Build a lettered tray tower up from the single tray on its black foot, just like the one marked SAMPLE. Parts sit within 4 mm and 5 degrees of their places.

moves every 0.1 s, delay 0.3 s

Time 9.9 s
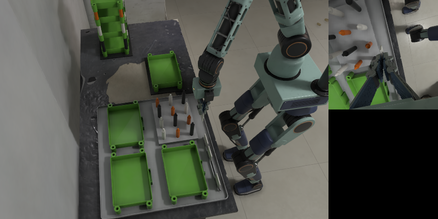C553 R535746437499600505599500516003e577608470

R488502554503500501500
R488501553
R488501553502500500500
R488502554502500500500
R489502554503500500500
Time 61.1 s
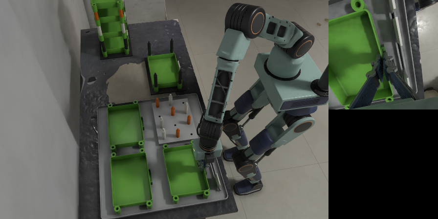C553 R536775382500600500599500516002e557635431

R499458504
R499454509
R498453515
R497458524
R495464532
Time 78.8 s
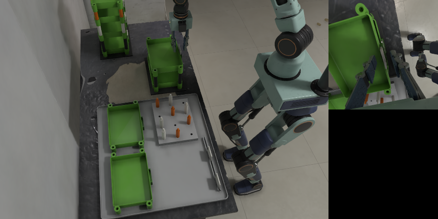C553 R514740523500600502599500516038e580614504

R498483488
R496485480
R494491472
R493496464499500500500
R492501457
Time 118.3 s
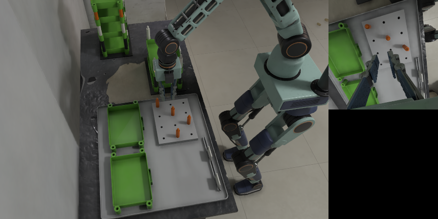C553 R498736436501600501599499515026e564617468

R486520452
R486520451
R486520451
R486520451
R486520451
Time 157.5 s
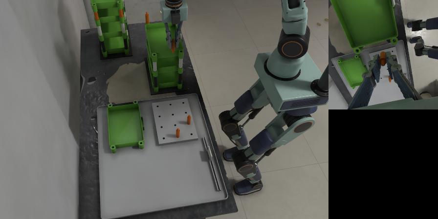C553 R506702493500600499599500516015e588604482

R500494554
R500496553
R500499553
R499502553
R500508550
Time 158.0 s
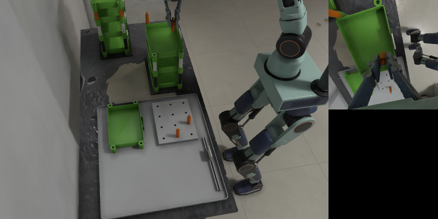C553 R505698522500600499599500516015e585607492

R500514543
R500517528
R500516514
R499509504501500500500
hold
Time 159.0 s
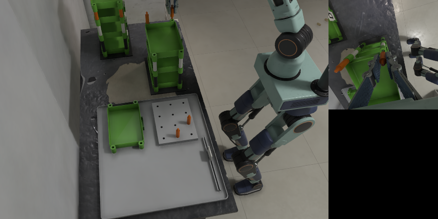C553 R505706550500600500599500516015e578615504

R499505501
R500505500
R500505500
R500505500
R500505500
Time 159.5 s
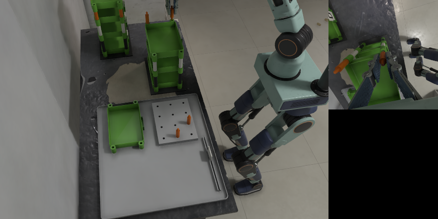C553 R505707550500600500599500516015e577616505

R500506499
R500506499
R500505500
R500504500
R500504500
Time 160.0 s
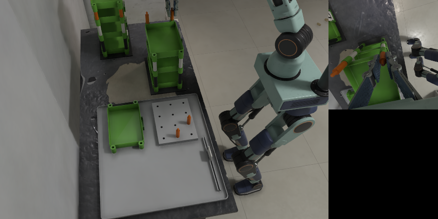C553 R505710550500600500599500516015e577616505

hold
hold
R500500500
hold
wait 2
R500500500500500500522
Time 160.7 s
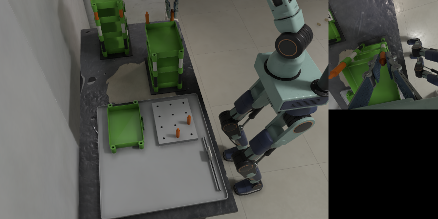C553 R505711550500600500599500516015e577616505

hold
hold
hold
hold
hold
R500496500
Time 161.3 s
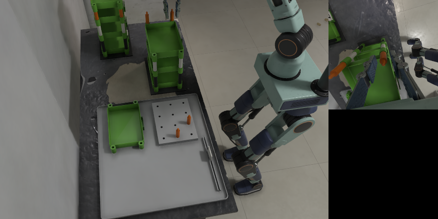C553 R505711550500600500599500516038e577616505

R500486498
R501476495
R502468489
R503469481
R504475472
R506485463
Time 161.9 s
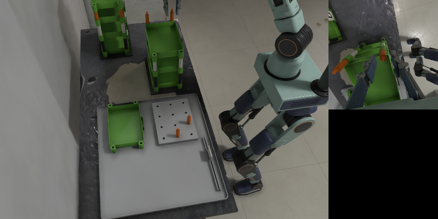C553 R505704549500600500599500516038e579614503

R507495456
R508503449
R509509447
R509514448
R508518449
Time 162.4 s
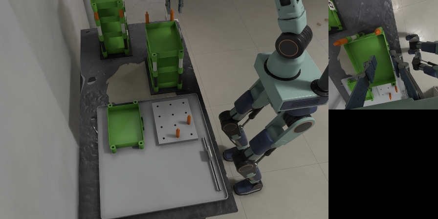C553 R508695530500600500599500516038e587606491

R508521449
R508522450
R508523451
R507524451
R507525451
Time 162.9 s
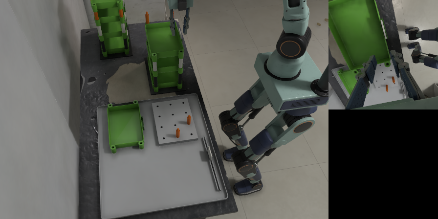C553 R513705501500600501599500515038e593602481

R508526451
R508527453
R507528453
R507530453
R507530455
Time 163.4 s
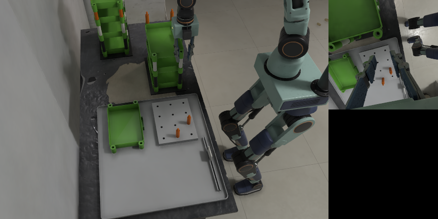C553 R517718475500600501599500515038e592602476

R507533456
R506535458500499501500
R506538462
R504540469
R504539476
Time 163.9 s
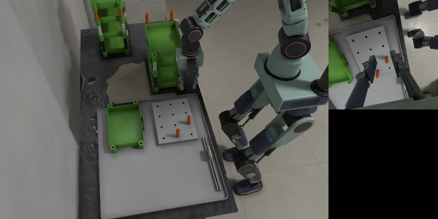C553 R521735450501600500599499515038e581606470

R502529487
R501518495
R500508499
hold
hold
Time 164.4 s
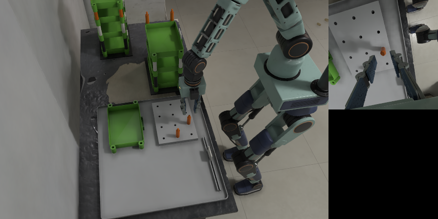C553 R524754437500600501599500516038e568614463

hold
R500500500
R500503500
R499512500
R499520501
R500525500
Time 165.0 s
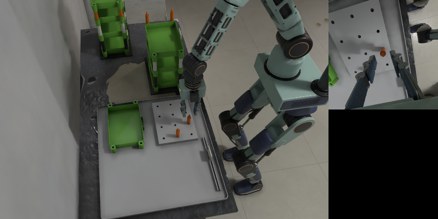C553 R524755437500600500599500516038e568614463

R500523500
R500517500
R500511500
hold
hold
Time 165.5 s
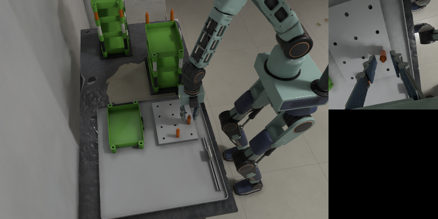C553 R523766437500600500599500516038e560620460

R499499500500500500462
hold
R500500500
hold
hold
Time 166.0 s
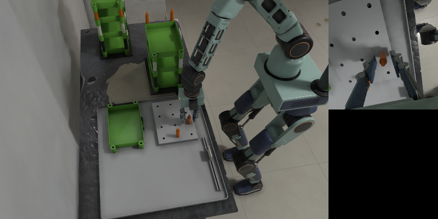C553 R523768437500600500599500516035e560621460

hold
R500499500
R500490500
R500479500
R498468503
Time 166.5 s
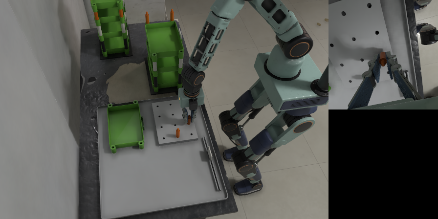C553 R523768437500600500599500516015e560621460

R495461507
R489457515
R484456522
R480456527
R479459529
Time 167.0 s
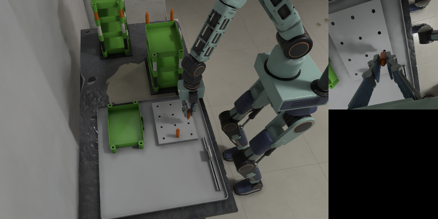C553 R522753439500600500599500516015e570612466

R477461532
R476462533
R475463534
R475465534
R474466534
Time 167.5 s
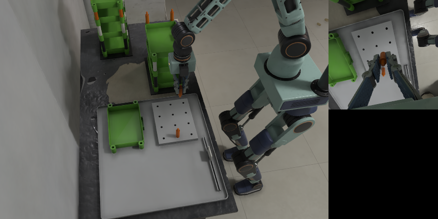C553 R510730454500600500599500516015e579607474

R474467535500501500500
R473469536
R473471537
R474478534
R478488530
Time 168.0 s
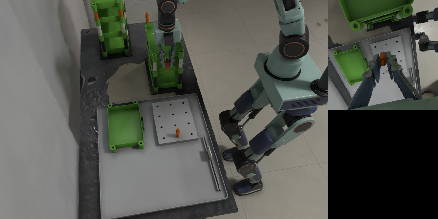C553 R496711473500600500599500515015e577608480

R484500521
R491509511
R497510504
hold
R500500500
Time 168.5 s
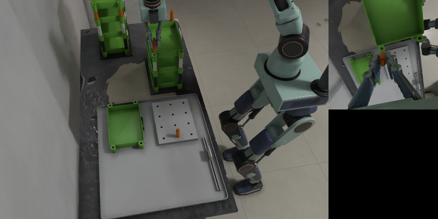C553 R485704488500600500599500515015e570614485

hold
hold
R500502499
R501504499
R501506499
R501505500
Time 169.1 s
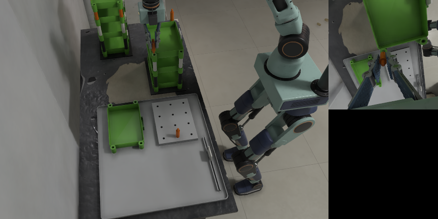C553 R485706489500600500599500515015e570614485

R500505500
R500505500
R500506500
R500506500
R500506500
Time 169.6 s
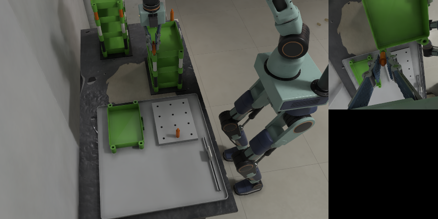C553 R485708489500600500599500515015e570614486

R500505500
R500505499
R500505499
hold
R500503500
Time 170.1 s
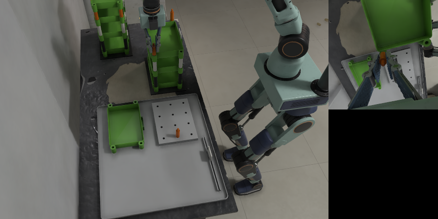C553 R485711489500600500599500515015e569615486

hold
hold
R500500500
hold
hold
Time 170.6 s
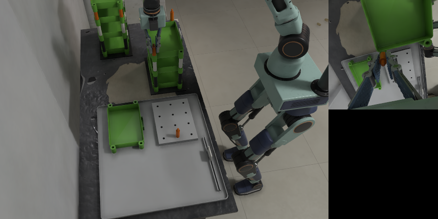C553 R485712489500600500599500515015e569615486

hold
R499500500500500500522
hold
hold
hold
hold
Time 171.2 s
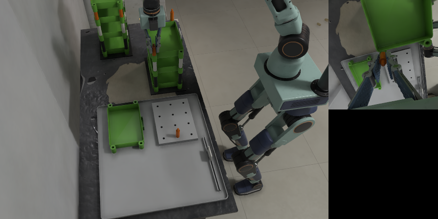C553 R485712489500600500599500515020e569615486

hold
R500499500
R501491499
R501482498
R502473495
R503470490
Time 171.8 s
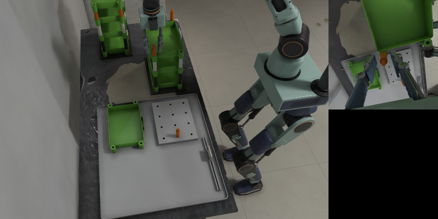C553 R485710489500600500599500515038e569614486

R506477484
R509487478
R511499472
R512510468
R512521464
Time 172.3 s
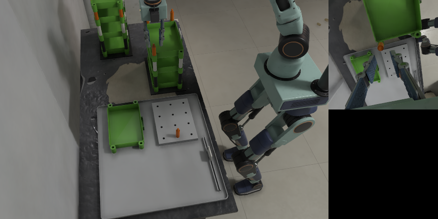C553 R488698482500600500599500515038e574610482

R513527462
R514531461
R514533463
R514534463
R513533464
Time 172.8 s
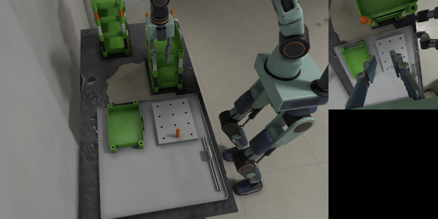C553 R495709463500600500599500515038e576609476

R513533464
R513533464
R513533464
R513533464
R514534463
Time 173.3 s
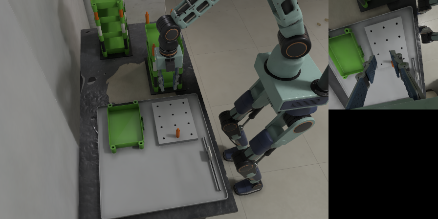C553 R502728443500600500599500515038e572611469

R513534465
R511535469
R509534475
R506528484
R502519493
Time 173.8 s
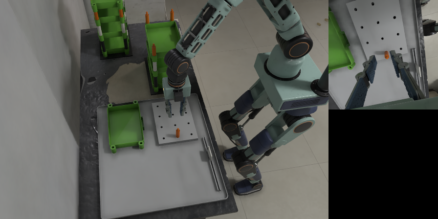C553 R509746424500600500599499515038e564618460

R500510498
hold
hold
hold
R500508500
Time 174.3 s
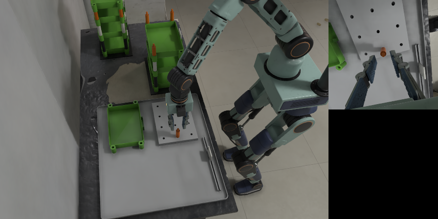C553 R511756419500600500599500515038e560622455

R501518500500499500500
R500524500
R500524501
R500519501
R500513500
R500506499
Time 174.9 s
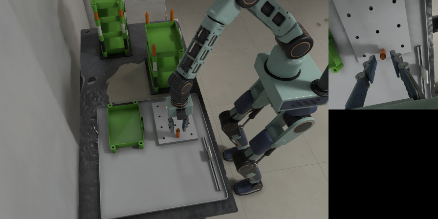C553 R511763419501600500599499516038e555627454

hold
hold
R500500500500500501462
hold
R500500500500500500500
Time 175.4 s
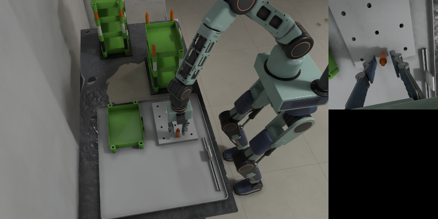C553 R511768419500600500599500516038e554629453

hold
hold
hold
R500498500
R500489500
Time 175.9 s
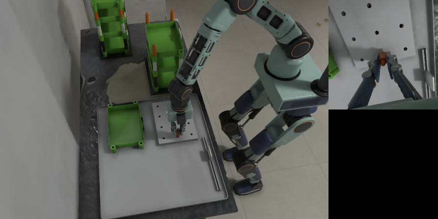C553 R511768419500600500599500516016e554629453

R500478501
R500469504
R501464509
R501460518
R502460527
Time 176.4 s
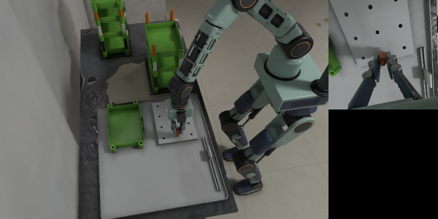C553 R511762420500600500599500516015e558624455

R502461534
R503463538
R503466539
R503467540
R502468542
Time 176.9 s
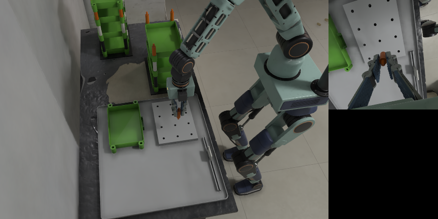C553 R511740433499600500599501516015e572611466

R503470543
R503471543
R503470544
R502471543500501499500
R502472543
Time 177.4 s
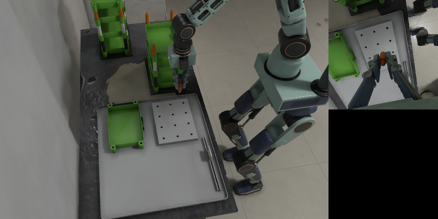C553 R513723455499600500599501516015e586604474

R502473544
R503475544
R502481542
R502490537
R501501525
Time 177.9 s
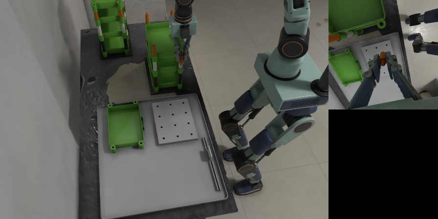C553 R514707479500600499599500515015e595601478

R501509513
hold
R500502501
hold
hold
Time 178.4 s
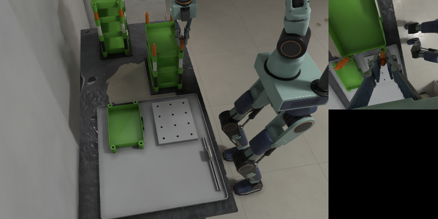C553 R515706493500600499599500516015e595601480

R500501500
R499502501
R499504501
R499505501
R500506500
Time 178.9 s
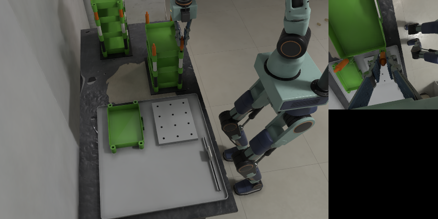C553 R515706493500600500599500515015e595601480

R500505500
R500505500
R500506500
R500506500
R500505500
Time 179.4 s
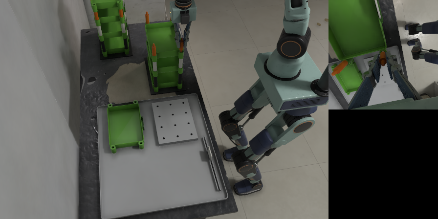C553 R515709494500600500599500515015e594602481

R500505500
R500505500
R500504500
hold
hold
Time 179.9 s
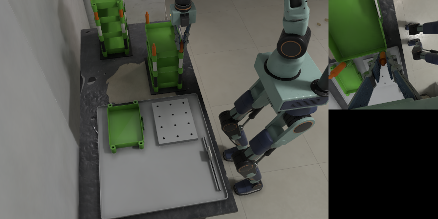C553 R515712494500600500599500515015e592602481

R499500500
hold
hold
hold
R500501500500500500522
hold
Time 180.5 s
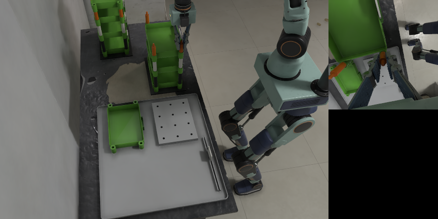C553 R514711494500600500599500515015e592602481

R500500500
hold
hold
R500493500
R500483499
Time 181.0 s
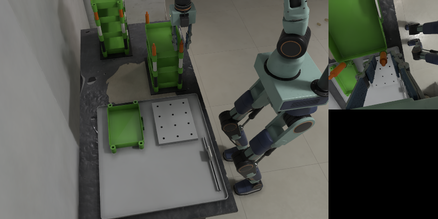C553 R514712494500600500599500515038e592602481

R498473496
R494469493500500500488
R490474487
R486485482
R481499477
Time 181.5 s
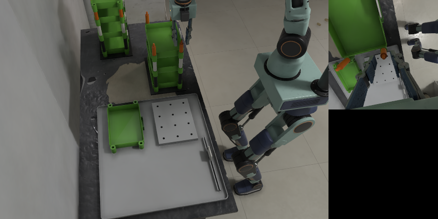C553 R513701492500600500599500515037e595601480

R477511473
R475522469
R473529467
R474534468
R474537468
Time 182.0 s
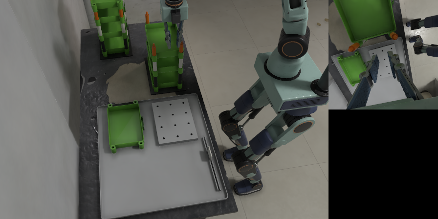C553 R503702479500600500599500515026e586604479

R476539469500500501500
R476540470
R476540470
R476540471
R477540471
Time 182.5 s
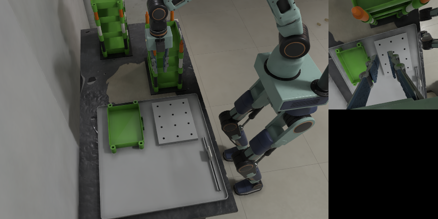C553 R489722462501600500599499515026e567614476

R477541472
R478542473
R479543474
R482544477
R484543481
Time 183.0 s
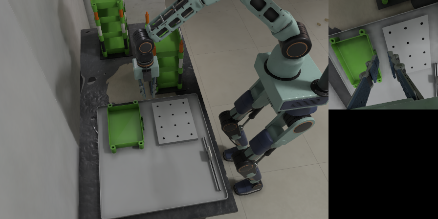C553 R477745446501600500599499515026e550631469

R489536487
R494526493
R498514498
hold
R500500500
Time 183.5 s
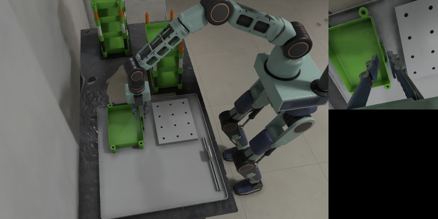C553 R470765437501600500599499515026e540648463

hold
R500500500
R500505500
R499511500
R499515500
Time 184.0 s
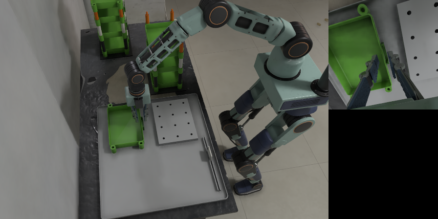C553 R470766437500600500599500515026e539648463

R500517500500499500500
R500515500
R500511500
R500506500
hold
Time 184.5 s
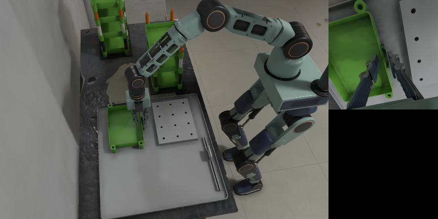C553 R470774437500600500599500516026e537653462

hold
R500500500500500500474
hold
hold
hold
